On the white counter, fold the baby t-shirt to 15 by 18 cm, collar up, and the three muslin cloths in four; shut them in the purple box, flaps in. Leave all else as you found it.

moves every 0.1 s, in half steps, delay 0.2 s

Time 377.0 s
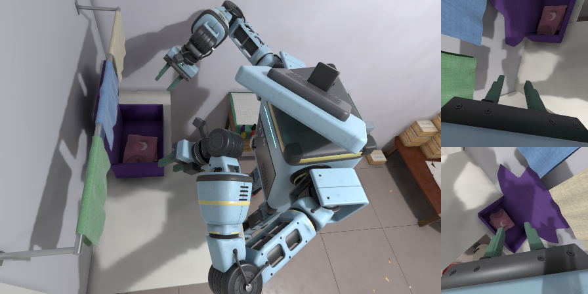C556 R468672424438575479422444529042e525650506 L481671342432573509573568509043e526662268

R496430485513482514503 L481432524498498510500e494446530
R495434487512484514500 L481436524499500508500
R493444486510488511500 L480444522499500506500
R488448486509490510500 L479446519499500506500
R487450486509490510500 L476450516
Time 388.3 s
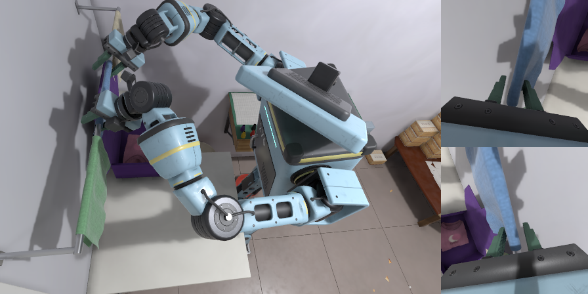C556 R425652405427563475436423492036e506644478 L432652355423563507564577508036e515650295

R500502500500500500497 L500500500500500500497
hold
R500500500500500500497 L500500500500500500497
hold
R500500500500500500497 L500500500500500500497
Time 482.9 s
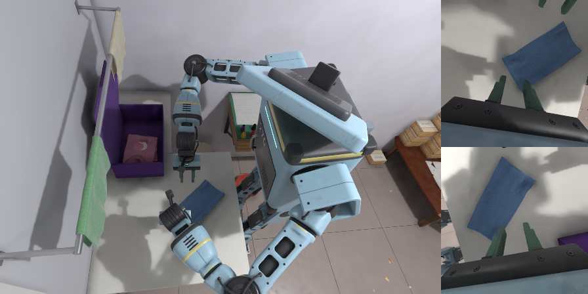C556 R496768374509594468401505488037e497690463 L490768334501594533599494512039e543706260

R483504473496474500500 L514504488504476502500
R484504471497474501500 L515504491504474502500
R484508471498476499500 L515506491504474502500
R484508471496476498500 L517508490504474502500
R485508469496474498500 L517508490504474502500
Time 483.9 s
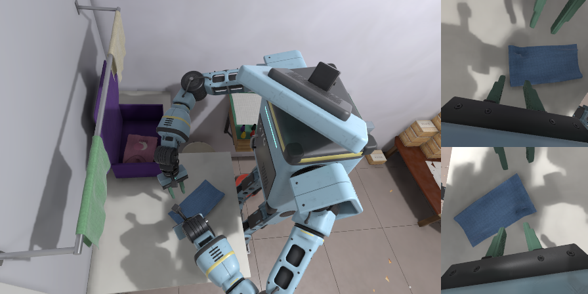C556 R487772358526592470418505444037e497697442 L498772329481591536582495557039e559708251

R484516462496474498500 L520516498503474503500e521504492
R484516462499474497500 L522518499503474503500e524512495
R487510470498478499500 L518510499502480501500e520510498
R497508486 L509508499500490500500
L502500501500496500500
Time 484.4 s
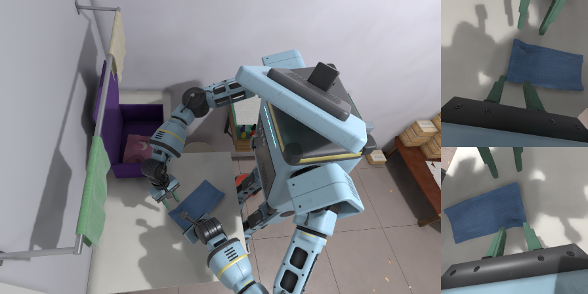C556 R483775348536590475434506425037e501702423 L504776329471590533566495575039e565710249

hold
L500500500
hold
hold
R498498499 L498502499
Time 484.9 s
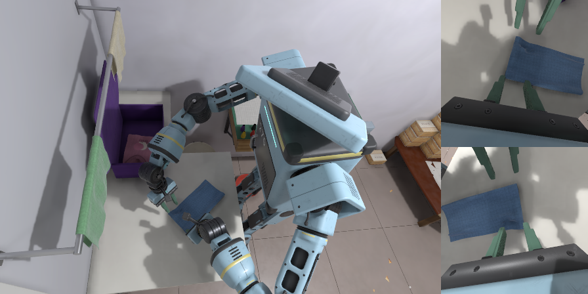C556 R483776347536590475436505424037e502702423 L505776328470590532564494577039e565710249

hold
hold
hold
R504510495 L498510499
R508520491499500497500 L496520500501500503500
R510526487 L496524500
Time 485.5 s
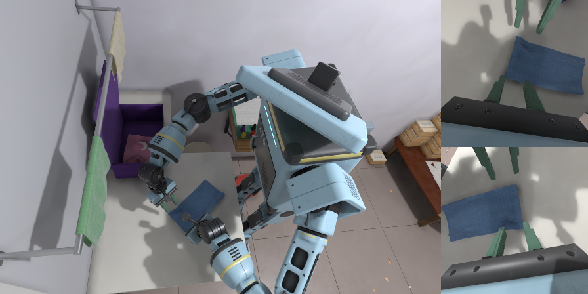C556 R483776347536590475436505424037e502702422 L505776328470590532564494577039e565711250

R507522488 L496522500
R507520490 L496520500
R505520493 L495520502
R504518495 L497518501502500501500
R504516495498500499500 L498516499
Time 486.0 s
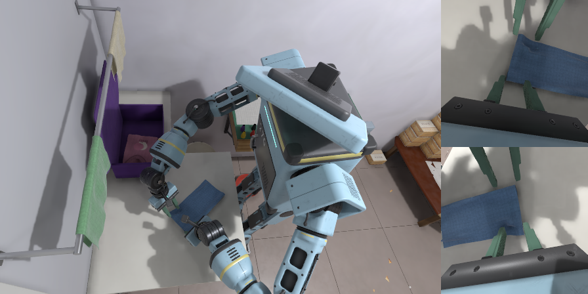C556 R485782344538589475436506424037e505706417 L503782328469589532564495577039e565714251

R503514497 L498516499
R503514499 L499514502
R500514500 L499512502
R501514498 L499512502
R501510498 L499512502
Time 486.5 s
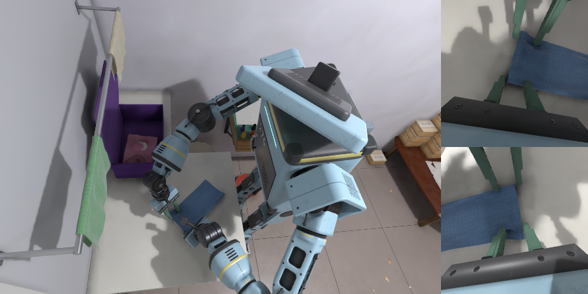C556 R486786343538589474436505424037e507708415 L503787329469589533564494577039e565715252

R501508498 L500512500
R500508500 L498510499
R500508500 L500508500
R500506500
hold
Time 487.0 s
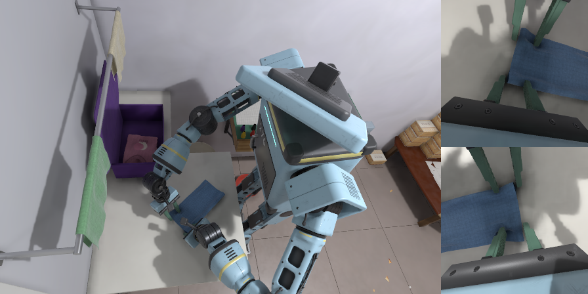C556 R486789343538589474436505424037e508709413 L503789329469589533564494577039e565716253

hold
R502504501502500501497 L501506503500500500497
R501504503502500501494 L501506503500500500493
R505504504 L504506506
R504504506501500498496 L505506509501502498496
R506504507 L507506509
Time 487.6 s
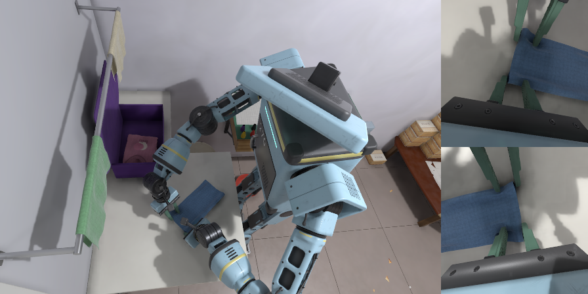C556 R486789343537589474436505424031e508709414 L502789328467589532564496577033e565717253

R506504507501500498496 L509506510503500497495
R506504507 L509506510503500497500
R506504507503500499496 L509506510503500497496
R506504507 L509506510
R504504506503498499497 L509506510501502498496
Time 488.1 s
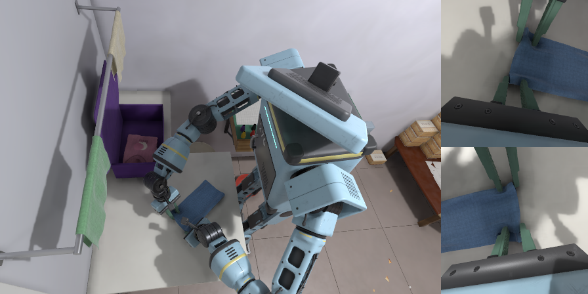C556 R487789344538589474435505424020e507710416 L503789329467589532564496577022e566717253

R504504506 L509506510
R504504506500500500496 L507506509503500497495
R504504506 L507506509503500497500
R502504505500500500497 L506506511502500496496
R502504505 L508506512
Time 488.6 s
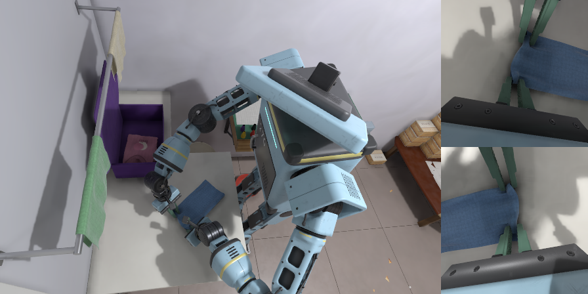C556 R487789345538589474436505424013e507710418 L504789330467589532564496577014e566717253

R502504505500500500497 L507506509503502499497
R504504506 L507506509503502499500
R504504506502500501497 L509506510501500498497
L508506512502500496500
R502504505 L507506509
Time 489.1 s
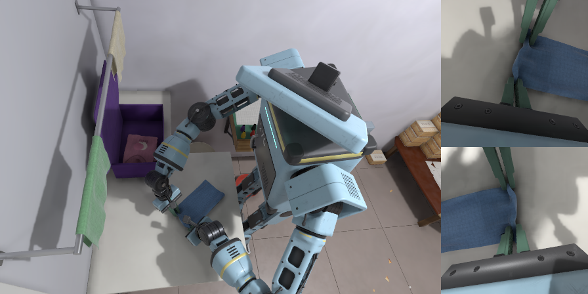C556 R488789346538589474436505424009e506710419 L504789331467589532564496577003e566718254

R502504505 L507506509
R502504505
L505506509
hold
hold
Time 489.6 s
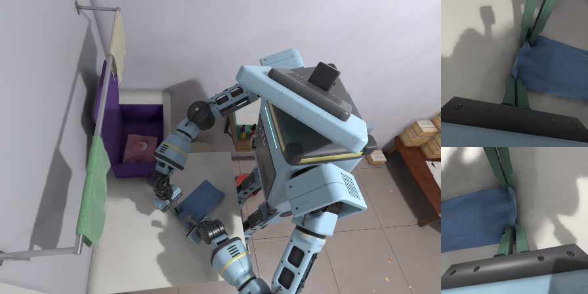C556 R489789346538589475436505424009e506710420 L505789331468589532564496577003e566718254

hold
R502502505 L506504507
R502500505 L507502509
R504496506498500499500 L507496509500500500500
R506490507497500501500 L507490509
R507484509 L507484509499500502500
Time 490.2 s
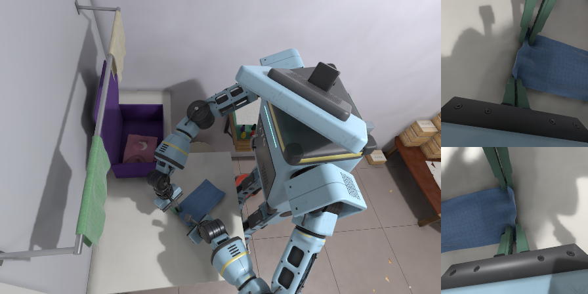C556 R489789347538589474436505423009e505710422 L506789333469589532564495577003e566719254

R509482510497500501500 L509482510497500503500e496494498
R510482511497500501500 L510480513
R512478514497500501500 L511476516497500503500
R515474515497500501500 L513474516
R513474514497500503500e484478537 L513474514497500503500
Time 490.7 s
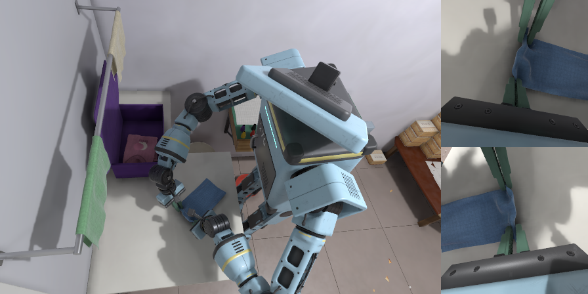C556 R492783350536589472436502423009e502707430 L508784336466589530564498577003e565718254

R509484510 L509484510
hold
hold
hold
L501500498
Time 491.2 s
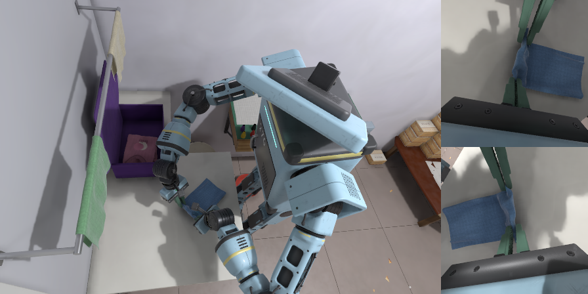C556 R493780352535589471436500424009e500704436 L510780338465589529564500577003e565719255

hold
R502502501
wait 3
R506492507497500501500 L507492509
R512482512 L513482516497500501500
R513478516497500501500 L515478520497500503500
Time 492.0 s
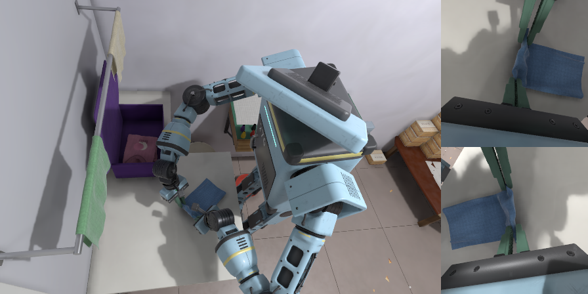C556 R494780352535589471436500423009e500703437 L510780338465589529564500577003e565719255

R513480516497500503500 L516480518
R513482516 L516482518497500501500
R515482515497500501500 L514482519497500503500
R515484515497500501500 L514486519
R514488517497500501500 L516488518497500501500
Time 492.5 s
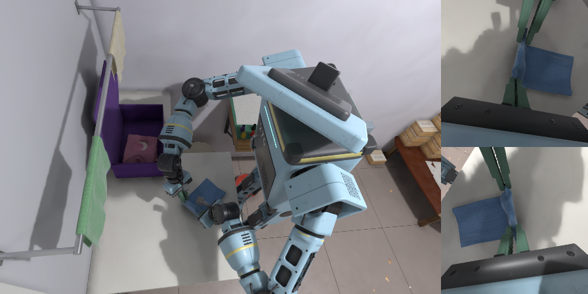C556 R497774356533589469436497424009e498700445 L514774343464589527564503577003e563721257

R514490517497500501500 L514490517497500503500
R514492517497500503500 L514490517
R514492517 L514492517497500501500
R514492517497498501500 L516492518497500501500
R514492517497498501500 L514492517497500503500
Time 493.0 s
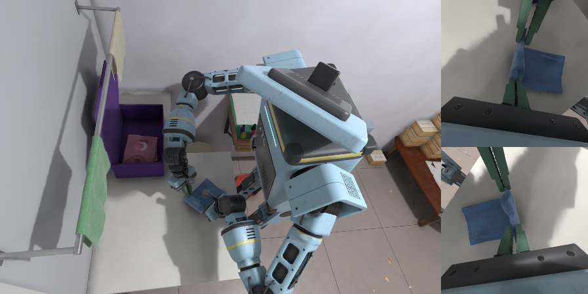C556 R501771361531589466435493424009e498698452 L518771347462589525564506577003e562724261

R515494515497500501500 L514494519497500503500
R514496517497500503500 L514496517497500503500
R514498517 L514498517e491510516
R513500516499500502500 L513502516497500503500e484502513
R512502512497500501500 L513504516e471494511
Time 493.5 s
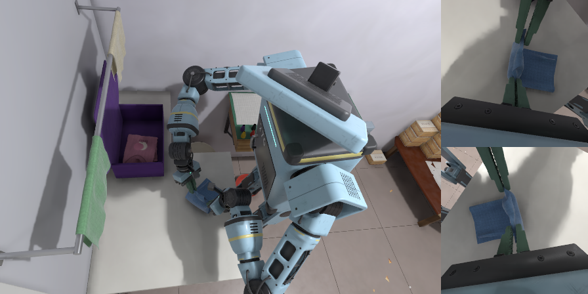C556 R505770366529589464436490424009e498697459 L522770352460589522564510576003e560728265

R512506514497500503500 L511504520499502502500e437468510
R513512514 L510508517499502502500e406438512
R512512514497500503500 L510510517e389420524
R510512513 L510514511497500501500e391414540
R512514514497500501500 L510514511496500500500e400420555
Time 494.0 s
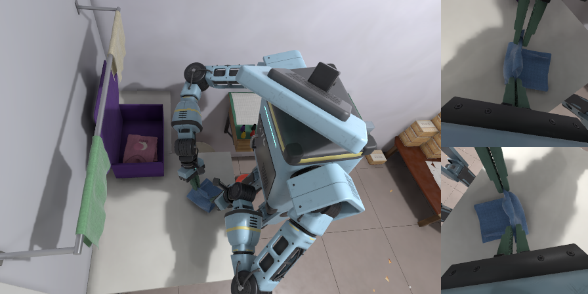C556 R508771369527588462436487424009e499698463 L525771357458588521564513576003e542717269

R510512511497500503500 L509514508496500500500e413426565
R512514514 L511514509496500500500e429440569
R512514514497500501500 L511514509497500503500e446456570
R510516511497500503500 L512516512497500503500e461472566
R512516512 L510516513497500503500e472484560
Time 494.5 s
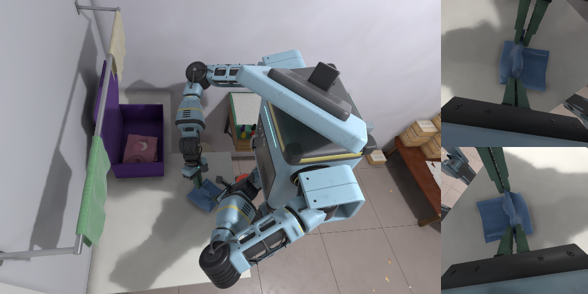C556 R511775373526588460437484424009e501700467 L528775360456588518564516575003e520700286

R512516514497500503500 L510516513e480494550
R510516513 L510514513497500501500e486502542
R510516511499500502500 L510514511497500501500e492508538
R509514510498500504500 L510514511497500503500e496510533
R509512510497500503500 L509514510e499512528
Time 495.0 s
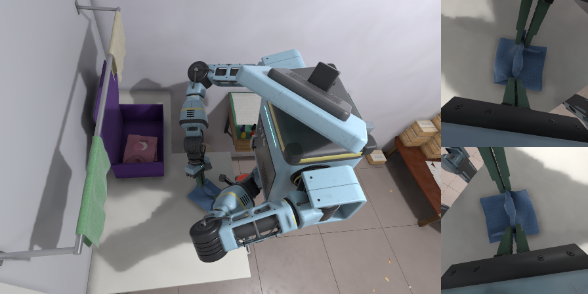C556 R514779376524587458437481425009e503702471 L531779363454588516563519575003e515698299

R507512509 L509512510497500501500e499510523
R509514508 L509512508497500501500e499512523
R506512507497500501500 L508512508e499510522
R506510507 L506512507499500502500e501510518
R505510509499500502500 L506510507e502510516
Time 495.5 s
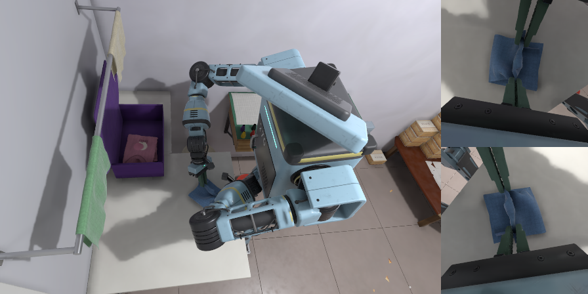C556 R516783379522587456437478425009e505704474 L533783365453587514563522575003e515701305

R508510508499500502500 L506510507497500501500
R507510505497500501500 L506510507
R503504503
R499502502
hold
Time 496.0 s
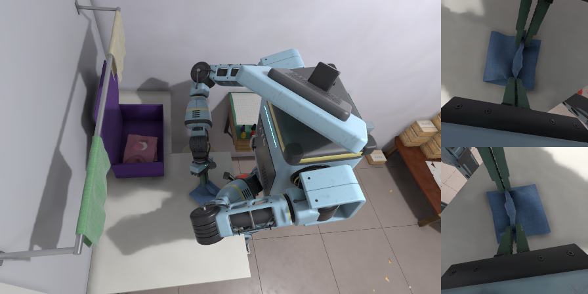C556 R517785380521586454437476426009e507705475 L535785367452587513563524574003e515703309

hold
R505502504503500499500 L502502501e498496506
R509504510 L503504503503500499500e496494509
R509504510503500499500 L503504503503500497500e496492509
R507504509503500497500 L503504503503500497500e498494506
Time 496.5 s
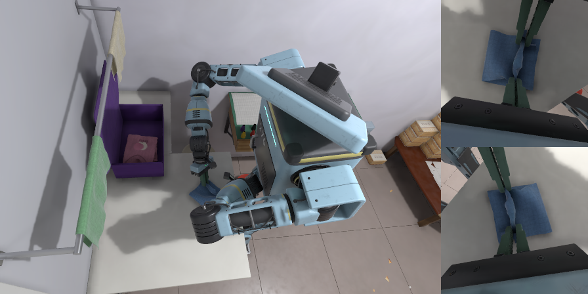C556 R518786381522587455437477426009e507705476 L535786367452587513563523575003e515703310

R504500506 L501502503e498494506
R503500503501500498504 L501502503501500498510e498496506
hold
L500500500500500500500
R500500500
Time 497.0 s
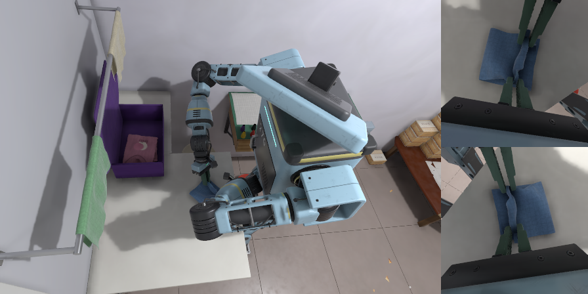C556 R519786383523587456437479425013e507705476 L536787368454588515563520575013e514702311

hold
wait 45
R500500500500500500513 L500500500500500500512
hold
hold
hold
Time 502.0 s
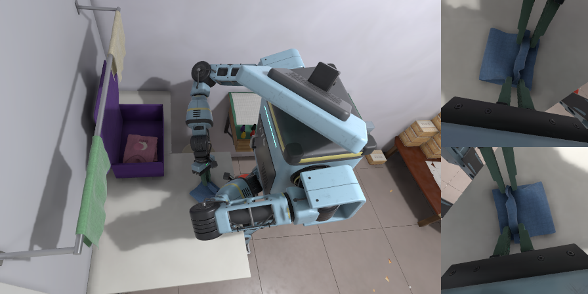C556 R519786383523587456437479425026e507705476 L536786368454587515563521575025e514702311

hold
R501500503502500496500 L501502503501500498500
R503502503503500493500 L504502506502500494500
R506504507507498490500 L507502509504500491500
R509504510508498486500 L509502510504498486500
R508502512506500485500 L510504513504498486500
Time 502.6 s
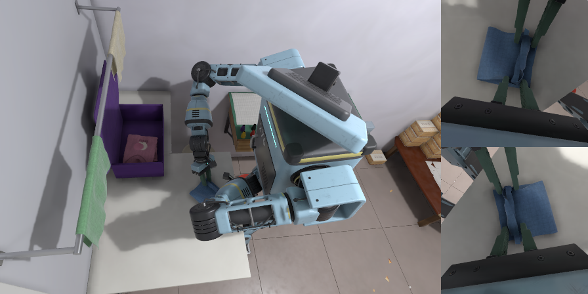C556 R520787384527587459436484424026e507705476 L536787369457589516564517575025e514701310

R509502510504500486500e497496497 L512504514503500488500
R512502512505500489500 L513502514504500491500
R512500512504500491500 L513502514502500494500
R513500514503500493500 L515502515500500496500
R513500514502500494500 L514500517500500496500
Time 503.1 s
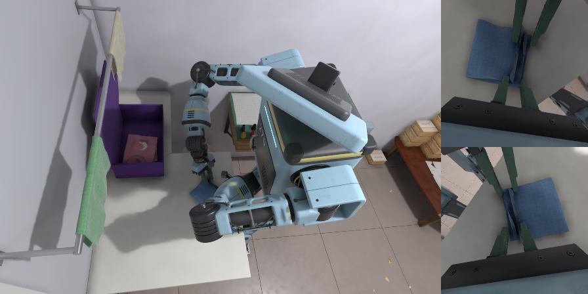C556 R523787387537585463435495424026e506704475 L539788373466592518564509576025e514702310

R513500514501498494500 L514500517502498494500
R513500514501500494500 L516502518502500494500e501504518
R512500514502500494500 L515502515
R512500514502500496500 L512500514500500496500
R508500512502500496500 L509500508
